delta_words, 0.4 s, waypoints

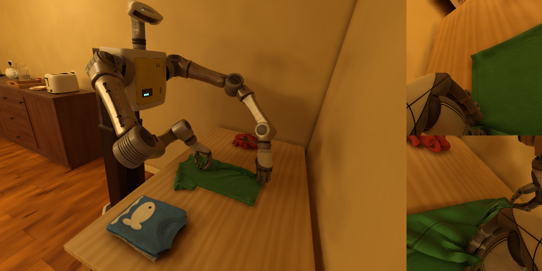R 32 528 845, 0 100 0, 100 0 0, 18, tips 16 34 134, 25 68 136, 6 68 135, -11 68 132. L 312 522 754, 9 98 18, 4 -19 98, 13, tips 16 -36 135, 25 -65 136, 7 -65 135, -11 -65 131. Base. Camera 1313, 3 39 92, 100 -8 0

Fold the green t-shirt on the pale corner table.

R left 8 tipaway 0 open 7t499497500i500504500m500504500r500504500 L left 5 down 1 near 17 tipnear 8 ccw 2 tipleft 3 open 6t500503500i500497500m500497500r500497500 B500500500
